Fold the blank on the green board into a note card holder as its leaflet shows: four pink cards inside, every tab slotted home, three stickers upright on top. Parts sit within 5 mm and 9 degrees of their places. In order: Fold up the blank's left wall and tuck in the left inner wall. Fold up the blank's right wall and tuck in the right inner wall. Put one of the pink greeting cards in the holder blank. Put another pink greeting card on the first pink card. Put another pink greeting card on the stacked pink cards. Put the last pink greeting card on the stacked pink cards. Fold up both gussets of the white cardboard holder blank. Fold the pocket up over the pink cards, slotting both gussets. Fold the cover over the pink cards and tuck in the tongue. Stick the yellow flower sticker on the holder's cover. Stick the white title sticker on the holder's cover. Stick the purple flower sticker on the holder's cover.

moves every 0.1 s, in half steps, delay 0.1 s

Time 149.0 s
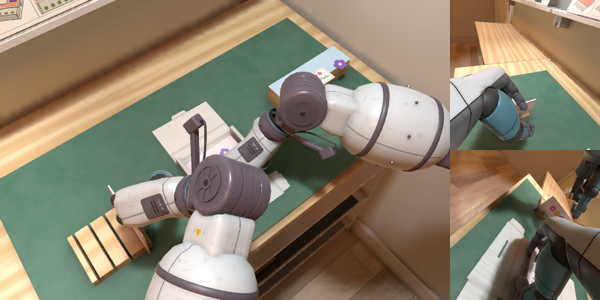C558 R503689351482596520420497440035t521520639i523597642m509554593e639650332 L461661332474578557586493550013t521466653i523419655m508446592e477659211

L474514475497470507500t500496499i500503499m500500499e569534517
L482520492498482505500t500499500i500502500m500499500e562528512
L487526501i500500501e552522506
L492518503t500498500i500502500m499500500e531512503
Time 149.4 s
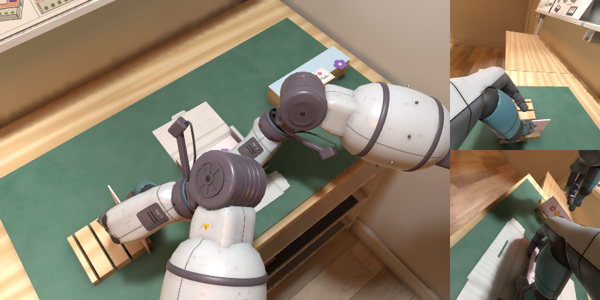C558 R503689351482596520420497440035t521521639i523597642m509554593e639650332 L454663325458576549573497569007t522462652i524423654m509446592e490665214

Lt500501500i500501500m500500501
hold
L499502502t500497499i501505499m500500499
Lt500500501i500501500m500501500
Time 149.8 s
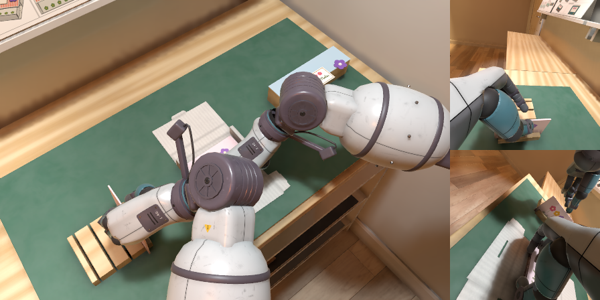C558 R503689351482596520420497440035t521520639i523597642m509554593e639650332 L453665326457576548572497569008t522462653i524423655m508445593e494667214

L503504499m500501500e513506499
L507508494t500497499i500503499m500500499e524510495
L508516497t500499500i500500501m500499500
L504522500t500498500i500500501
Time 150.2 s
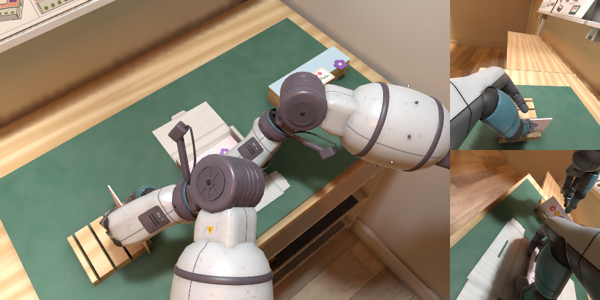C558 R503689351482596520420497440035t521520639i523597642m509554593e639650332 L454665325456576548572498570005t522462653i524425654m508446593e497668213

Ri500501500 L501526503t500496499i500503499m500500499
L501522503t500499501i500499500m500500501
L501512503i500499500
Lt499501501
